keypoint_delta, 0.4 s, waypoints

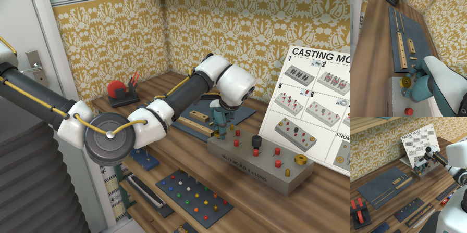R 87 457 710, 0 100 2, -16 -2 99, 13, tips 13 27 124, 16 66 125, 7 44 72, -10 41 65, -22 40 59. Base. Camera 522, -5 48 87, 99 10 0

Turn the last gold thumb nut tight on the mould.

R499500500502499493499499507t502495500i499505500m500500500r500500499l500500500 B500500500
